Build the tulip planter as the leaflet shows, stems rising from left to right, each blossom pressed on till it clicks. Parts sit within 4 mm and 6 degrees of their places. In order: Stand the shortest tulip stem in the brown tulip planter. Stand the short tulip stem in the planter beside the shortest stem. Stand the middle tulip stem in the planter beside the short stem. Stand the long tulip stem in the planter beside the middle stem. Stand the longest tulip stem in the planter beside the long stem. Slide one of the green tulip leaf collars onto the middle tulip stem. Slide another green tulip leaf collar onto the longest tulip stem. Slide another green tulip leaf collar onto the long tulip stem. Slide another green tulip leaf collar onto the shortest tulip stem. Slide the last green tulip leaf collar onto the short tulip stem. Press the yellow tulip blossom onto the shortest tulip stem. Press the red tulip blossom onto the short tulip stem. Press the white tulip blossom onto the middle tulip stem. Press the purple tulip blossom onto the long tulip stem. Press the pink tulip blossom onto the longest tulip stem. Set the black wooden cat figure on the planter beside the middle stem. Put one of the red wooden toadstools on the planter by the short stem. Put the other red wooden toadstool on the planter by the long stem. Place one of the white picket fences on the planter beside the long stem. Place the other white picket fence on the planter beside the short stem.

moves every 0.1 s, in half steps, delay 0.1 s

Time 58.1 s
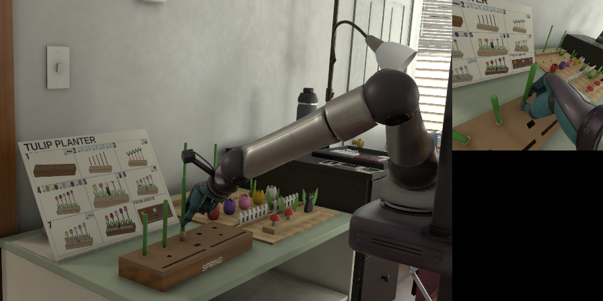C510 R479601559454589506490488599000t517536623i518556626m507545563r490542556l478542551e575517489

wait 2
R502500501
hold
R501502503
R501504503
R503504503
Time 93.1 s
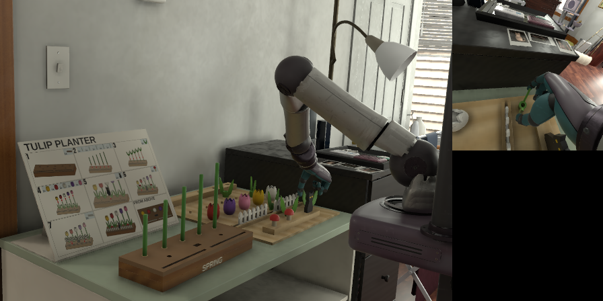C510 R573612680486593533592500540041t515508625i515585625m506543574r490540566l478539560e542514579

hold
Rt500502500i500497500
Rt500504500i500495500
hold
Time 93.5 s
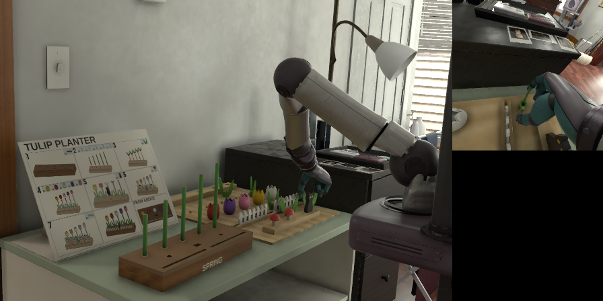C510 R573612680486593533592500540038t515510625i515583625m506543574r490540566l478539560e542514579

Rt500503500i500495500
Rt500503500i500495500
Rt500503500i500495500
Rt500502500i500498500
Rt500506499i500494499m500500498r500500498l500500498
Rt501511499i501490499m500500497r500500497l501500497
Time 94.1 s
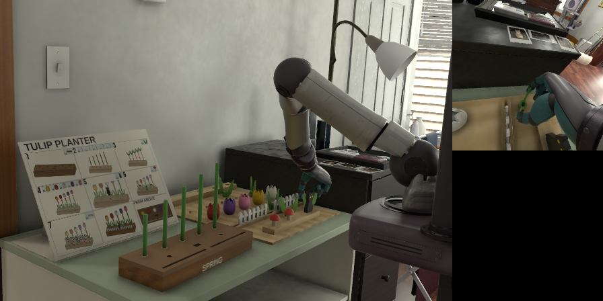C510 R573612680486593533592500540033t515512624i515578625m506543573r490540565l478539559e542514579

R502496501i501490499m500500497r500500497
R502490501t501513499i501488499m500500497r500500497l501501497
R502484501i501487498m500500497r500500497
R503482499m500500497r500500497l500500498
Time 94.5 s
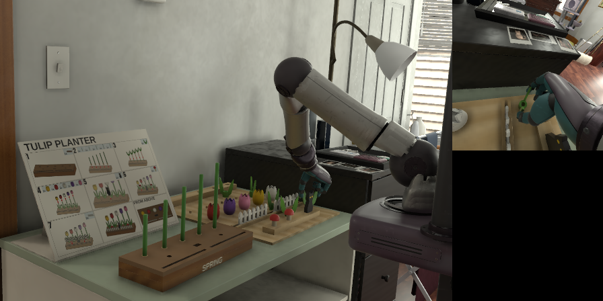C510 R573611680486593533592500540032t515513624i515577626m506544569r490540562l479540555e542513579

R503486499m500500497r500500497l500500498
hold
R500496500i501488498m500500497r500501497l500501498
hold
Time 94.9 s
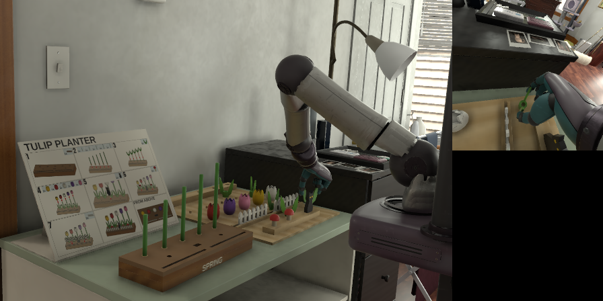C510 R573610680486593533592500540033t515513625i515577625m506544566r491540558l479541553e542512578

Rm500500497l500501498
Rm500501498r499501499
hold
hold
Rt500512499r500502499
